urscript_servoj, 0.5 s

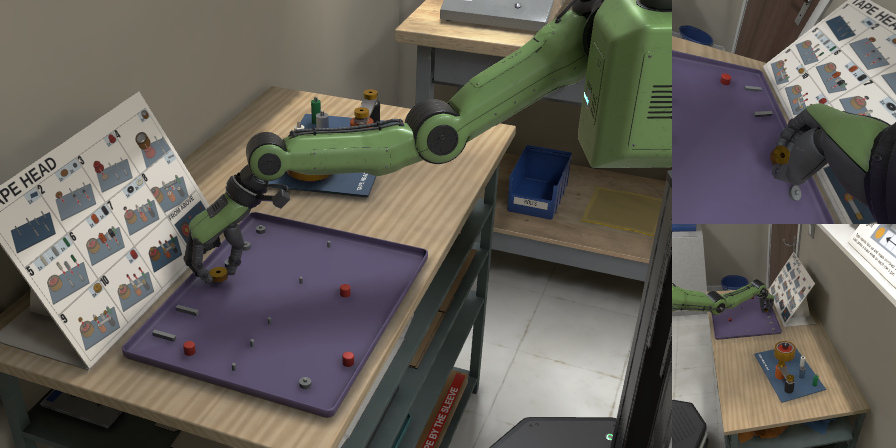R joints 54 -13 38 -57 -13, 727 13 30, 0 0 -100, 93 36 0, 25, tips 15 26 124, 24 66 125, 6 66 125, -10 41 58. Torso joints 687. Base. Camera 486 1259 918, 3 -84 -54, -100 -2 -2
servoj([0.9465, -0.2287, 0.6597, -0.9882, -0.2226])
rq_move(188)
set_thumb([0.015, 0.026, 0.124])
set_index([0.024, 0.066, 0.125])
set_middle([0.006, 0.066, 0.125])
set_ring([-0.010, 0.041, 0.058])
set_torso([0.687])
set_base([0.000, 0.000, 0.0000])

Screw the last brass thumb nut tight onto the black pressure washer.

servoj([0.8872, -0.1900, 1.0639, -1.3263, -0.2000])
rq_move(230)
set_thumb([0.016, 0.040, 0.120])
set_index([0.023, 0.059, 0.123])
set_middle([0.006, 0.059, 0.123])
set_ring([-0.010, 0.043, 0.056])
